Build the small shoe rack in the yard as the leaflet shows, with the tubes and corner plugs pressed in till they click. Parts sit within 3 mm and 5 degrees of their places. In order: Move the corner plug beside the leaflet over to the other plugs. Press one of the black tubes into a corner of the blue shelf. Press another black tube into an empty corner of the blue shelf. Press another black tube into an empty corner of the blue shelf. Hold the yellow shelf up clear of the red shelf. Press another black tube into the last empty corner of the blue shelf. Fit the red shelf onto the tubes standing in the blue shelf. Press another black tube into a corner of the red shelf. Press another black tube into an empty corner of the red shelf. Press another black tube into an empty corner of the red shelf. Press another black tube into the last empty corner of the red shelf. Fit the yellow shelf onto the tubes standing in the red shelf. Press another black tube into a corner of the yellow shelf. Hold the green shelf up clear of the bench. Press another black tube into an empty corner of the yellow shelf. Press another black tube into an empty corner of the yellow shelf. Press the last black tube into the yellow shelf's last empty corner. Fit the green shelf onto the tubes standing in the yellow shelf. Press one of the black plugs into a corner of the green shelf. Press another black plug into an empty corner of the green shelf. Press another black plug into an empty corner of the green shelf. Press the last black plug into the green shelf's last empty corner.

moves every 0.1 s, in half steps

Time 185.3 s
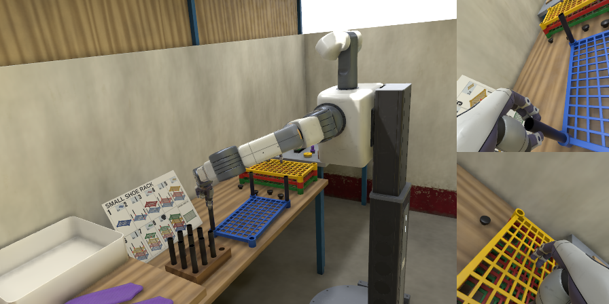C517 R552675753500600500418500557074t515498624i522597626m505577621r490540566l479539560e645622702 L464670608498600504515504401014t515468624i524439625m506440626r490457556l478459551e493590512

Rt500490499i493509498m501467457
hold
hold
Rm500499494
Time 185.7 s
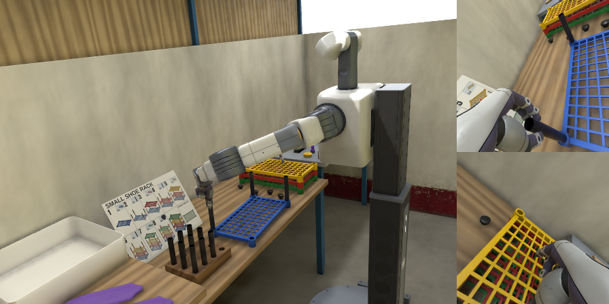C517 R552675753500600500418500557072t515488623i515606624m506544580r490540566l479539560e645622702 L464670608498600504515504401014t515468624i524439625m506440626r490457556l478459551e493590512

Rm500500495
R500502500t500509501i500488502 L500506500503502499500t501489497i499505499m500506498
R499508502 L500518500507502499500t500501500i500501500m500501500
R499514502i500492501 L501542498513500501500t500502500i500498500m500498500
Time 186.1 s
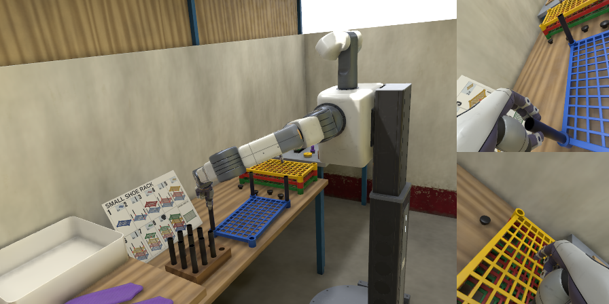C517 R552675753500600500418500557060t515495624i515596626m506544574r490540566l479539560e645622702 L464671608498600505514506401015t515469624i524438626m507440626r490457556l478459551e493591512

R499516502t500505500i500496500 L502570497520500502500t500504500i500496500m500496500
R501516503 L503586495518500501500t500503500i500496500m500495500
R501514503t500511501i500490501m500500498r500500499l500501498 L500578496i500497500e513552510
R501514503t500506501i500496501m500499500r499500500l500501500 L501560498502500501500i500499500m500497500r500502503l500502502
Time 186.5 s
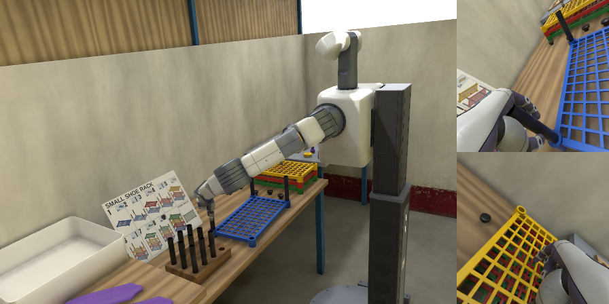C517 R552678753500600500418500557051t515501624i515591626m506544574r490540566l479539559e644623701 L464685608498599516514516402023t515472624i524434625m507435626r490457556l478459551e496601512

R501514503t499500500i500502500m500500501r500500501 L501550498496500500500m500498499r500502506l500502505
R501522503t500496499i500505499m500500501r500500501l500500501 L505550491
R497532501 L505548491r500500504
R491540500 Lr500500502l501500502
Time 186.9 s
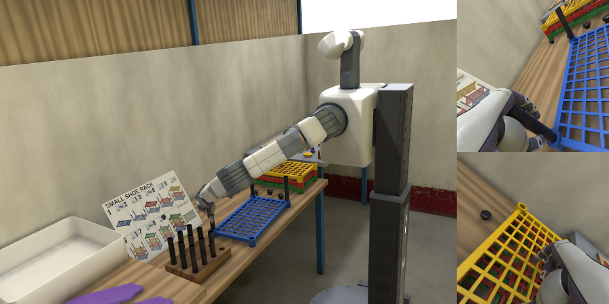C517 R553682754499600500418499557051t515502624i515592626m506544574r490540566l479539560e643624700 L463687608497599517515517403025t515473624i524434625m507433625r490459562l478461556e496603513

R492540502 Lr500500502
R494530503
R495518502
hold
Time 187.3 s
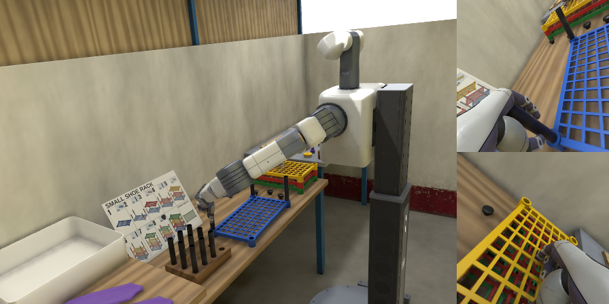C517 R553687754500600500418500557051t515502624i515592625m506544574r490540566l479539560e642626699 L463687609497599517514517403025t515473624i524434625m507433625r490459563l479461557e496603513

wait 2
Rt500499501
hold
R492502502
R489504503t500501500
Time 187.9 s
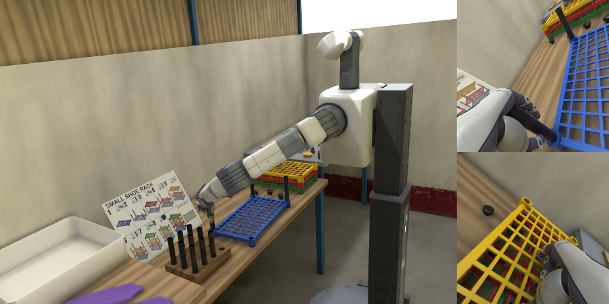C517 R553687753500600500418500557053t515500625i515592625m506544574r490540566l479539560e642626699 L463687609497599517514517403025t515473624i524434625m507433625r490459563l479461557e496603513

R486504504
hold
hold
hold
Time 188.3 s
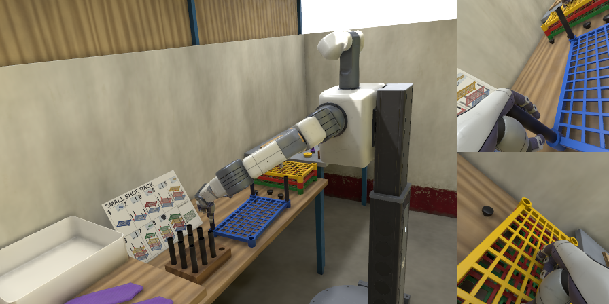C517 R552687754499600500418499557051t515501625i515592625m506544574r490540566l479539560e641626699 L463687609497599517514517403025t515473624i524434625m507433625r490459563l479461557e496603513

L506536490t500495500i499505500m500504500r500500503l500500502
L505524491497502498500
L504510493t500495500i500506500m500505500
L505500496500500500500t500500499i500500499m500505500
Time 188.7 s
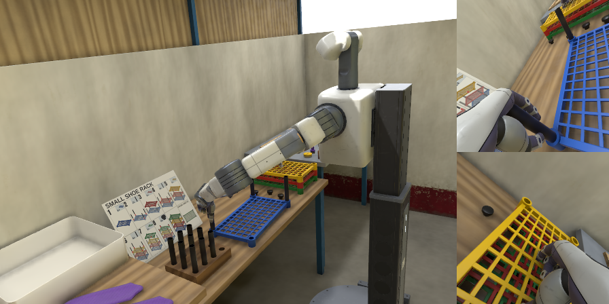C517 R551688754500600500418500557051t515501625i515592625m506544574r490540566l479539560e641626699 L463686608497599516514516402018t515470625i524437626m507438625r490459566l478461559e496603513

L504496497i500499499m500505500
L504494497m500505500
L501492498t501493499i499504500m500501499r500500499
L500490500502500501500t501489498i499506499m499502498r500500497l501500498
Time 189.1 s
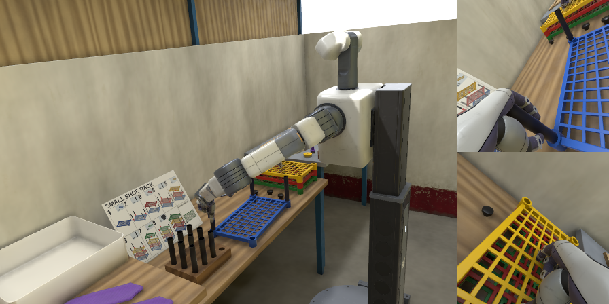C517 R551688754500600500418500557051t515501625i515592625m506544574r490540566l479539560e641626699 L464685608497599516514516402017t515470624i524438625m507440626r490459566l478461559e496602512

L499490502t501491498i499505499m499500498
Lt500491498m500502499r500500497l501500497
Lt501491498i499505499m500503499r500500497
Lt501490498i499506499l501500498
Lt501489497i499507498m500504498r500500497l501499498
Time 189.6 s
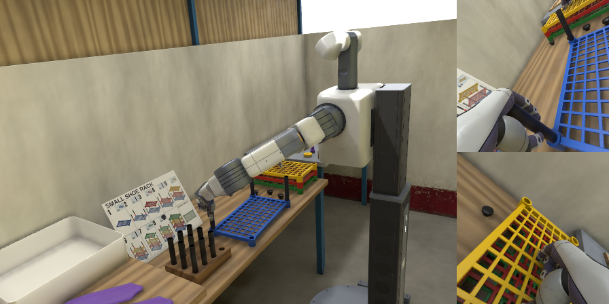C517 R551688754500600500418500557051t515501625i515592625m506544574r490540566l479539560e641626699 L464684608497599517514517402015t515469624i523438626m506440625r490460561l479461555e496601511

Rt500503500i500495500 L500502500t501494499i500503499m500502499r500500499l500500499
L500508500t500500499i500500499m500499500r500500501l500500501
Rt500503500i500495500 Lt500502500i500497500m500497500
Rt500503500i500495500 L502506501t500504500i500495500m500495500
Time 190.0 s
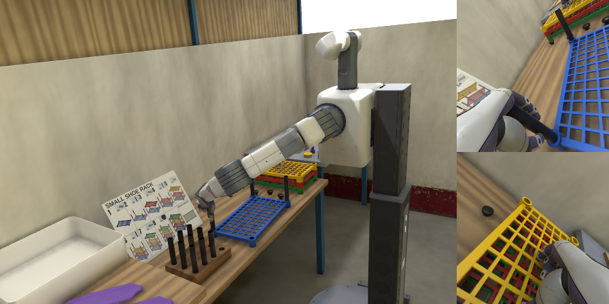C517 R551688754500600500418500557046t515504625i515587625m506544574r490540566l479539560e641626699 L464685608497599517514517402018t515471624i524437625m506439625r490460562l479460556e496602512

Rt500503500i500495500 L502488501498500499500t500508500i500491500m500490500r500500502l500500501
Rt500503500i500495500 L502464501494500499500i500494500r500500502l500500502
Rt500503500i500495500 L499428502488500498500t500504500r500500502e482440499
Rt500503500i500495500 L499400502483500497500r500500502l500500502e479424500
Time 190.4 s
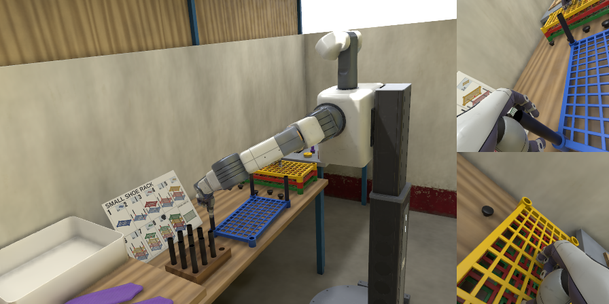C517 R551688754500600500418500557039t515508625i515580625m506544574r490540566l479539560e641626699 L464676608498599512514512402034t514478624i524429625m506429625r490460564l478461558e494596511

Ri500495500 L498386499481500496500r500500502e483424497
Rt500498500i500495500 L496392491481500496500l500500501
R500488500t500504500i500495500r500500499 L486414472483500497500l501500501
R500464500t500512499i501489498m500500497r500500497l500500497 L470444440
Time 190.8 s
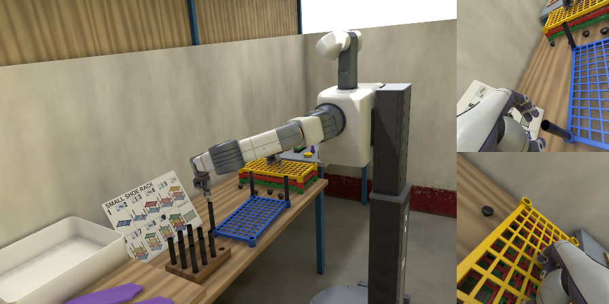C517 R551687754500600500418500557038t515508625i515577626m506544574r490540566l479539560e641626699 L462657604499600500515500401034t514478624i524429625m506429625r490460566l479461559e493584509

R503434499t501519498i502485497l501500497 L458466410497498498500
R506408497m500500497r500500497 L451478390
R516390493t501519498i501484498m500500497r500500497l501501498 L447482386
R526386490m500500497l501500498 L445488385500498500500e530486446
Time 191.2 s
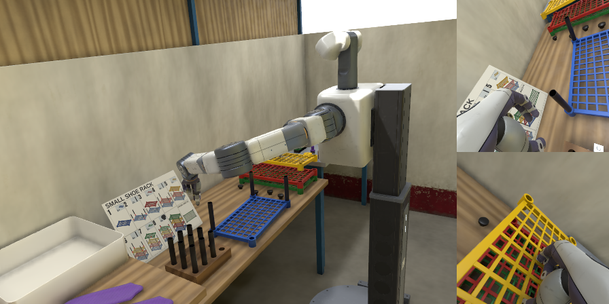C517 R553669753500600501418500557033t515511624i515575625m506544570r490540562l479540556e646621702 L453653584500600500515500401034t514478624i524429625m506429625r490460566l479461559e498582497

R538384489t501517498m500500497r500500497l500500498 L450504392
R544386488i502483497m500500497r500500497l500500498 L457526409500498500500
R544382486 L471554433500498500500
R544384483m500500497r500501497l500501498 L482574462
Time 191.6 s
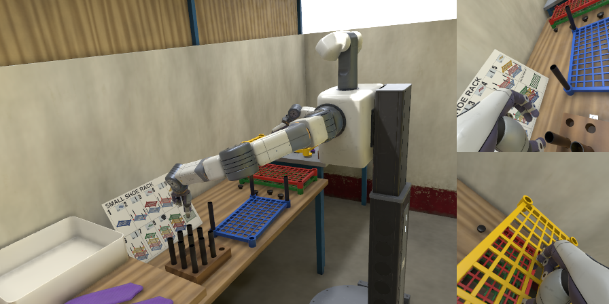C517 R561647751500600501418499557033t515511624i515575625m506544566r490540559l479540554e656612706 L445659568500600500517500401034t514478624i524429625m506429625r490460566l479461559e502582491

R544386486 L493580487
R545388489m500500497l500501498 L498570499
R539402487e535444508 L501554503
R531422490m500501498r499501499l500501499 L500544500
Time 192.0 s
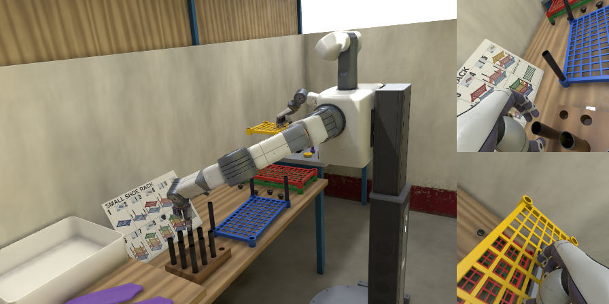C517 R569627748500600501418500557033t515511624i515575625m506544563r490541557l478541552e664601708 L445672567500600500517500401034t514478624i524429625m506429625r490460566l479461559e501587494

R520450493 L500534500
R508478498
Rr500502499
hold
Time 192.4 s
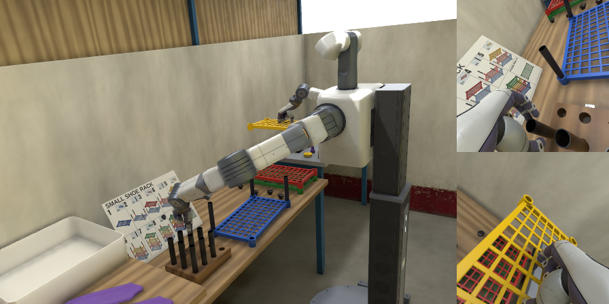C517 R571622748500600500418500557034t515511624i515575625m506545563r490543556l478542551e666597708 L445675567500600500517500401034t514478624i524429625m506429625r490460566l479461559e500589496

hold
L501500498
hold
R501498498
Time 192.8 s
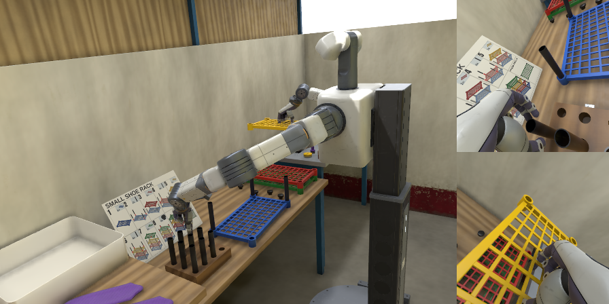C517 R571623748500600500418500557034t515511624i515575625m506545563r490543556l478542551e666597708 L445675567500600500517500401034t514478624i524429625m506429625r490460566l479461559e500589496

R504498497
R506496497 L501502498
hold
hold
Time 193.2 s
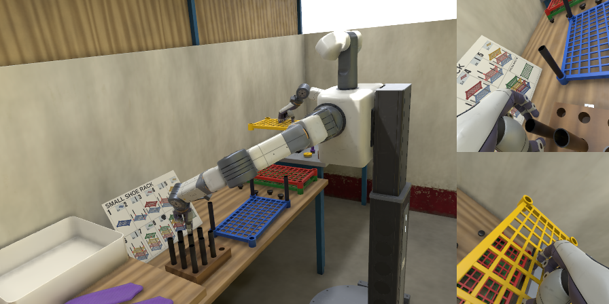C517 R572622747500600500418500557034t515511624i515575625m506545563r490543556l478542551e667596708 L445675567500600500517500401034t514478624i524429625m506429625r490460566l479461559e500589496

hold
L500502500t501496500i500503500m500503500
L500504500t501495500i500505500m500504500
L500504500t500495500i500505500m500504500
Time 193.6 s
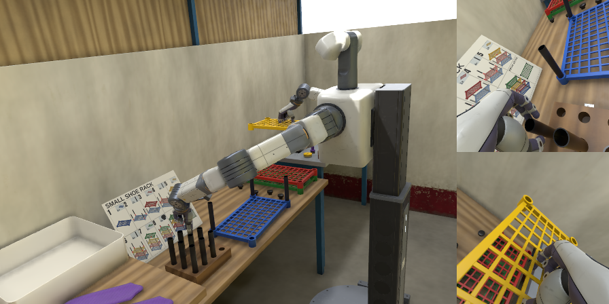C517 R572622747500600500418500557034t515511624i515575625m506545563r490543556l478542551e667596708 L445676567500600500517500401027t515474624i524433625m506432625r490460566l479461559e500589496

Lt500496500i500505500m500504500
Lt500496500i500505500m500504500
Lt500496500i500505500m500504500
Lt500496500i500505500m500504500
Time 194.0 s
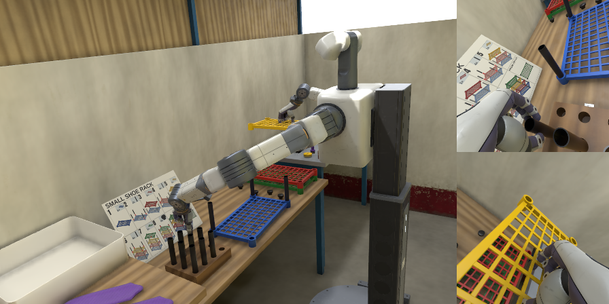C517 R572622747500600500418500557034t515511624i515575625m506545563r490543556l478542551e667596708 L445676567500600500517500401019t515470625i524437626m506437625r490460566l479461559e500589496

L500498500t500501500i500501500m500504500
L500480500m500504501
L500454500i500500499m500504500
L502422501m500505500
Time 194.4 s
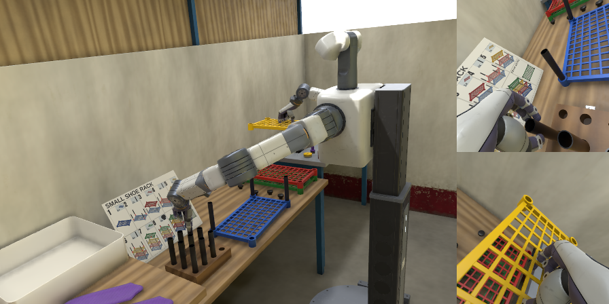C517 R571622747500600500418500557034t515511624i515575625m506545563r490543556l478542551e667596708 L445670567500600500517500401018t515472625i524438625m506441626r490460566l479461559e501588495

L506406501t500497499i500502499m500501499
L519416511500504500500t501490497i499504499m500503498r500500499l500500499
L537438520500512500500t501487497i499506499m500503498r500500497l500500497
L562474537500522500500t501487497i499506499m500505498e505484491
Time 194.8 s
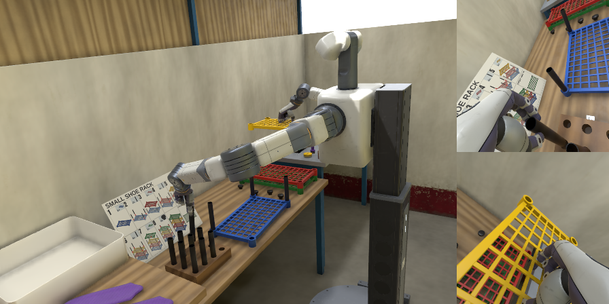C517 R572622747500600500418500557034t515511624i515575625m506545563r490543556l478542551e667596708 L450656570499600500512500401015t515469624i524438625m506442625r490460564l479461557e503582490

L583500544500528500500t501486497i499508498m500506498r500500497
L598516541501530498500t501486496i498509497m499507497r500500497l501499498
R500500500 L610518533499532497500l501499498
L614518522498532499500r500500497l501499498
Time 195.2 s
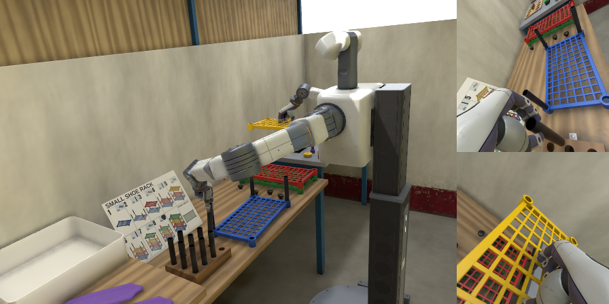C517 R572622747500600500418500557034t515511624i515575625m506545563r490543556l478542551e667596708 L469658577500600500492500400014t515469624i523439625m506442625r490460561l479460555e504581489

L614516518500532500500m500506497r500500497l500500498
L613516515501532498500
L613516515501532498500r500499497l500500498
L612516512500532500500
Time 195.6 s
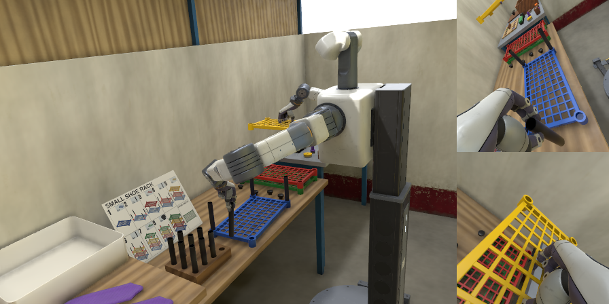C517 R572622747500600500418500557034t515511624i515575625m506545563r490543556l478542551e667596708 L488661580500600500473500404014t515469624i523439625m506442625r490460558l479460553e505582487

L606514511500530500500l500499498
L585510511501524498500t501486496r499499499e494500506
L561506509501518498500
L529504505t501485495r499499499
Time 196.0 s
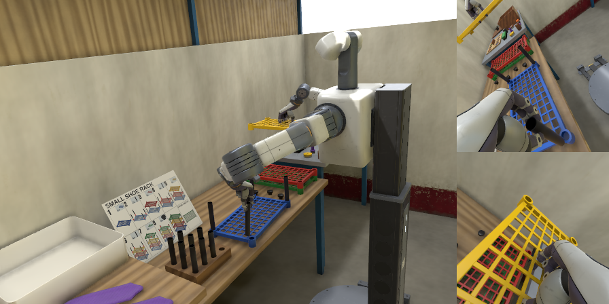C517 R572622747500600500418500557034t515511624i515575625m506545563r490543556l478542551e667596708 L506663582499600500457500410014t515469624i523439625m506442625r490458556l478459551e505583488

L512502500t501486496m500505498r500498499
hold
hold
hold
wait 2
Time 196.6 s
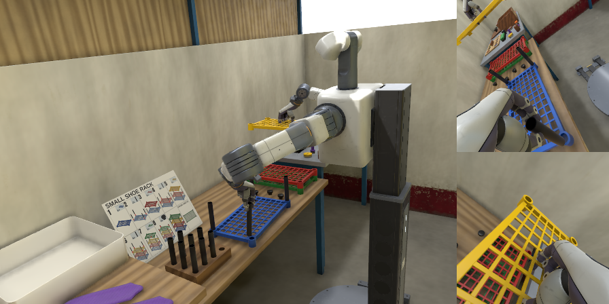C517 R572622747500600500418500557034t515511624i515575625m506545563r490543556l478542551e667596708 L507663582500600500456500410014t515469624i523439625m506442625r490457556l478459551e505583488

L499500502
hold
hold
hold
L499502502498500492500
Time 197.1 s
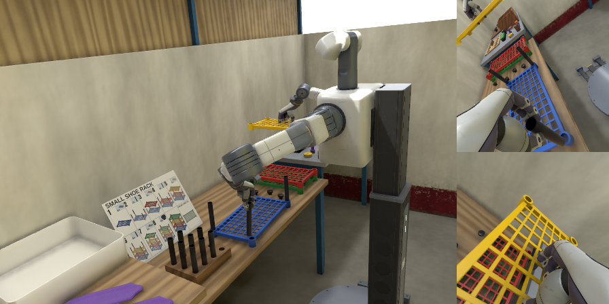C517 R572622747500600500418500557034t515511624i515575625m506545563r490543556l478542551e667596708 L507663582500600500456500410014t515469624i523439625m506442625r490457556l478459551e505583488

L498506503495500484500
L498510503
L499512502
L500514500
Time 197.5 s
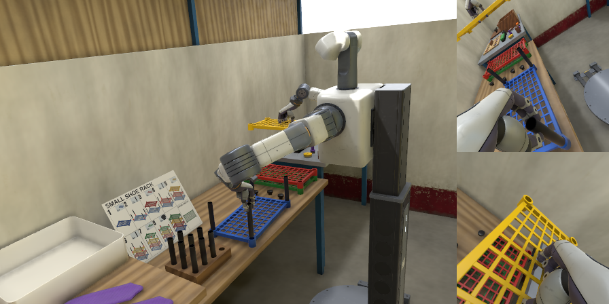C517 R571622747500600500418500557034t515511624i515575625m506545563r490543556l478542551e667596708 L507665583507600498456501410014t515469624i523439625m506442625r490457556l478459551e503584490

L501518498
L501524498
L500526500
hold
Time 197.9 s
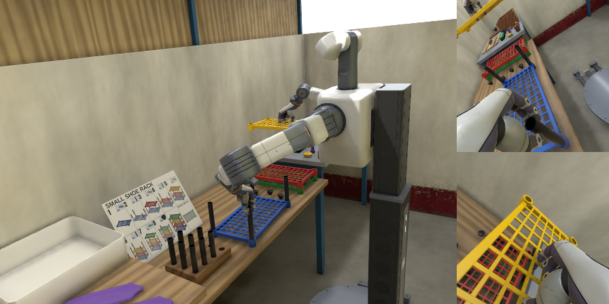C517 R572622747500600500418500557034t515511624i515575625m506545563r490543556l478542551e667596708 L507668583507600498456501410014t515469624i523439625m506442625r490457556l478459551e502585491

L499512497t500485496i499509497
L500512496t500483494i499510496m500507497
Lt501481494i498511496
Lt501481493i498512496m500508496
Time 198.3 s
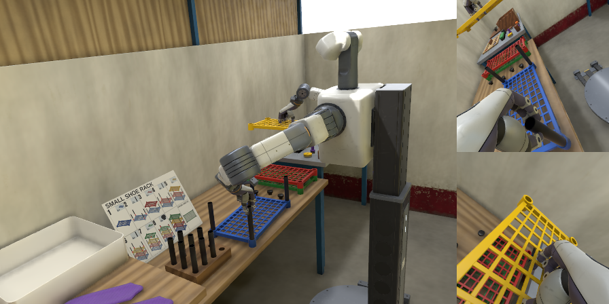C517 R572622747500600500418500557034t515511624i515575625m506545563r490543556l478542551e667596708 L506669583507600499457502410013t514469624i524439625m506442625r490457556l478459551e502586492

L500504496
L500490496t501481494
L500476496
L501466498t502484495i498510496m499507497
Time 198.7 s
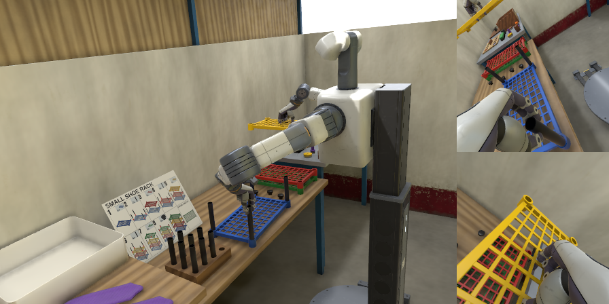C517 R571622747500600500418500557034t515511624i515575625m506545563r490543556l478542551e667597708 L506667583507600498456501410013t514469624i524440625m507442625r490457556l478459551e503585491

L500470500t502487496i498508497m499505498
hold
L500496500
Lt503486496
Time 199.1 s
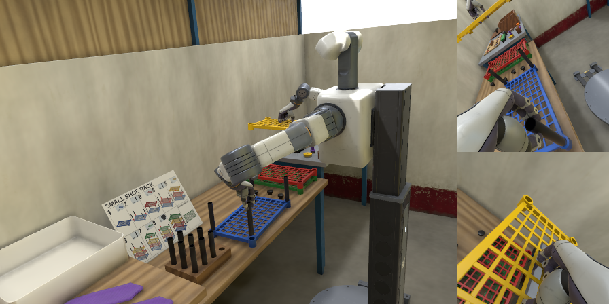C517 R572622747500600500418500557034t515511624i515575625m506545563r490543556l478542551e667596708 L507663583507600498456501410014t514469624i524440625m506442625r490457556l478459551e503584490

Rt502517499
hold
hold
hold
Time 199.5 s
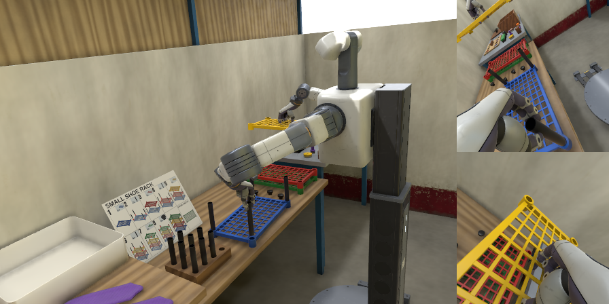C517 R572622747500600500418500557034t516511624i515575625m506545563r490543556l478542551e667596708 L507663583507600498456501410014t514469624i524439625m506442625r490457556l478459551e503584490

L501500498
hold
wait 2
L503510499502500501500
L504518497505500503500
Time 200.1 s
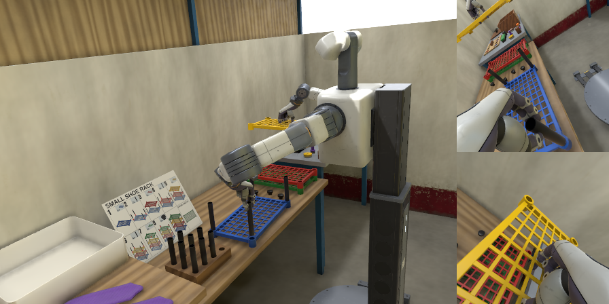C517 R572622747500600500418500557034t516511624i515575625m506545563r490543556l478542551e667596708 L507663583507600498456502410014t514469624i524439625m506442625r490457556l478459551e504584489

L502524497
L501522498
L500524500
L499524502
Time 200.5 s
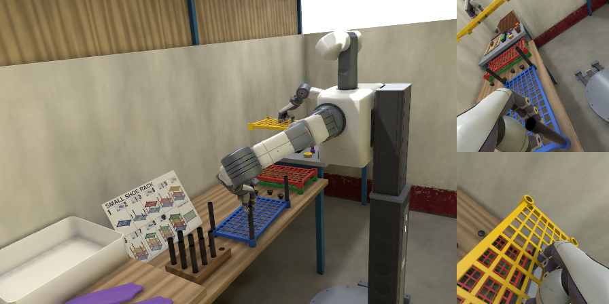C517 R572622747500600500418500557034t516511624i515575625m506545563r490543556l478542551e667596708 L507667582506600500456503410014t514469624i524439625m506442625r490457556l478459551e504585490

L499518502
L500508500
hold
hold
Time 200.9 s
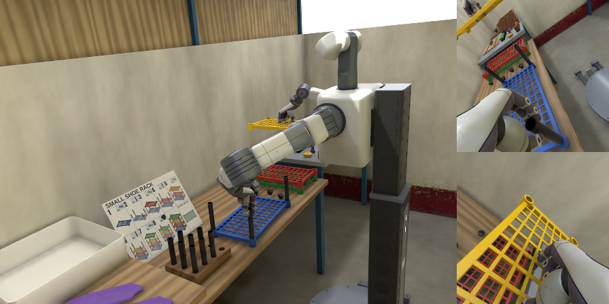C517 R572622747500600500418500557034t516511624i515575625m506545563r490543556l478542551e667596708 L507670583506600500456503410014t514469624i524439625m506442625r490457556l478459551e503586490

Rt500518498
L500506500503500499500t502493498i499505498m500502499
L501516498507500499500t499500500i500501500m500501500
L500540496514500499500t500502500i500498500m500498500
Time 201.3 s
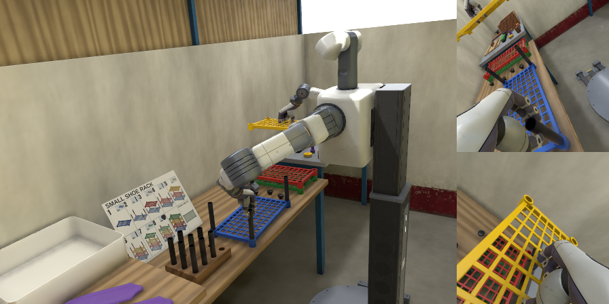C517 R572622747500600500418500557034t516511624i515575625m506545563r490543556l478542551e667596708 L507672583506600503456506410016t514471624i524439625m506442625r490457556l478459551e504587490

L501570494524500497500t500504500i500496500m500496500
L502588492522500498500m500496500
L499578493e498534515
L499558497502500501500t500499500m500496500r500501502l501502502
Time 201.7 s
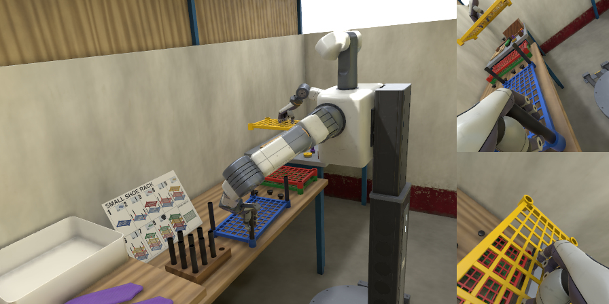C517 R571622747500600500418500557034t516511624i515575625m506545563r490543556l478542551e667596708 L507686582507599515457516411023t514474624i524435625m506437625r490457556l478459551e505594491

L499546497496500503500i500499500m500496500r500502506l500502505
L500546491r500502506
L503544490l500500503
hold
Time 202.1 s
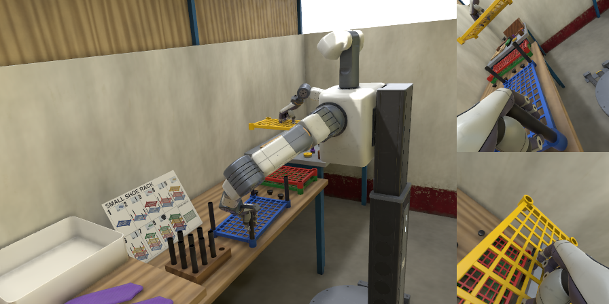C517 R572622747499600500418499557034t516511624i515575625m506545563r490543556l478542551e667596708 L507687583507599515457516411024t514472624i524434625m506434625r490459562l478460556e504594493

hold
hold
Lt501499500m500501500r500501503l501500503
L503534490t501495500i500504500m500505500r500501504l501501504
L503522490497500501500
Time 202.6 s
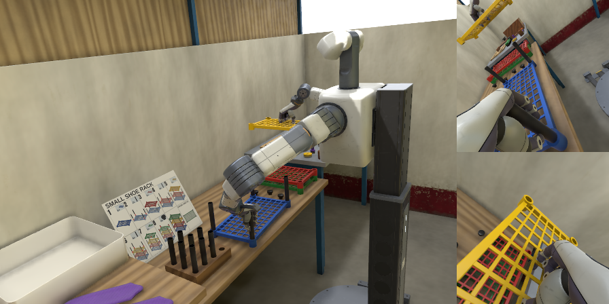C517 R572622747500600500418500557034t516511624i515575625m506545563r490543556l478542551e667596708 L507687583507599515457516411023t515472624i524434625m506434625r490460564l479461557e504594493

L502512492t500501500m500505500
L503502495500500500500i500498500m500505500
L503498495502502501500m500505500
L504496497m500505500
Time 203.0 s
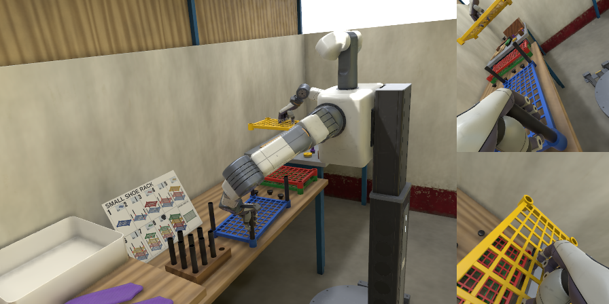C517 R572622747500600500418500557034t516511624i515575625m506545563r490543556l478542551e667596708 L507686582507599515457516411019t515472624i524436625m506441626r490460566l479461560e504594491

L501494498t501497500i499501500m500501499
L500490500500500500500t501492498i499504499m500502498r500500498l500499498
Lt501491498m500502498r500500497l501500497
Lt500495499
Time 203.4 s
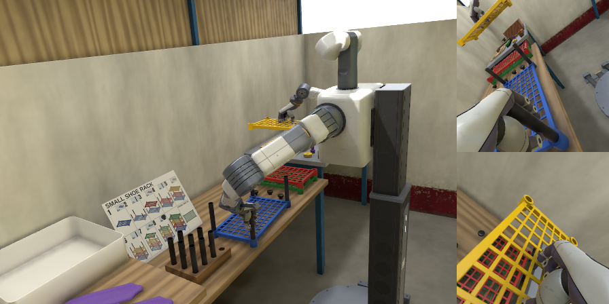C517 R572622747500600500418500557034t516511624i515575625m506545563r490543556l478542551e667596708 L507685582507599515457516411015t515470624i523437625m506443624r490460564l479461558e505593491

Lt500495499r500500497l501500497
Lt500493498i500504499m500502499r500500497
Lt501492498l500500497
L501498498t501491498i499505499m500503499r500500497l500500498
L501494498l500500498
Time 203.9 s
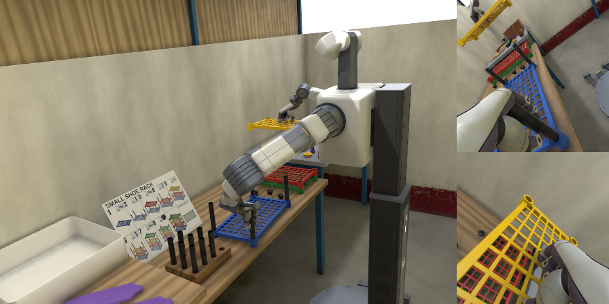C517 R572622747500600500418500557034t516511624i515575625m506545563r490543556l478542551e667596708 L507685582507599515457516411014t515469624i524437625m506444624r490460560l479461554e505593491

L500494500t500491498i499506499m500503499r500499497l500499498
Lt500490497m500503499
Li499507498m500504499
Lt501489497r499499499l500499499
hold
Lt501491498i499505499m500502499r500499499
